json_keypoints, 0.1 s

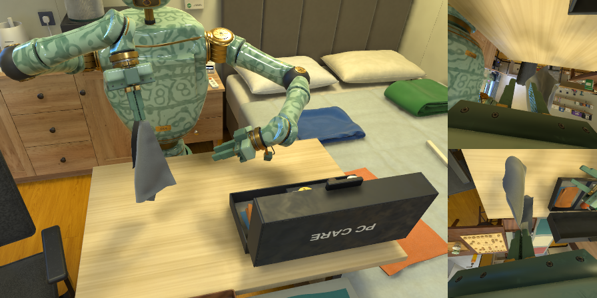R 537 -58 372, 43 11 -90, -26 97 0, 2. L 480 150 179, -29 -84 -46, 95 -33 -1, 29. Base. Camera 1301 -11 811, -79 17 -59, 21 98 0
{"right": {"points": [485.6, -72.0, 479.1, 540.1, -69.3, 371.6, 534.3, -47.5, 371.7]}, "left": {"points": [515.6, 250.8, 233.6, 503.2, 142.1, 178.6, 457.3, 157.9, 179.0]}, "base": [0.0, 0.0, 0.000]}

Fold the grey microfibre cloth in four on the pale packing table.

{"right": {"points": [457.2, -64.9, 479.0, 511.1, -64.1, 371.0, 504.8, -39.4, 371.1]}, "left": {"points": [523.3, 250.2, 232.7, 508.3, 140.4, 180.7, 462.7, 157.2, 181.0]}}
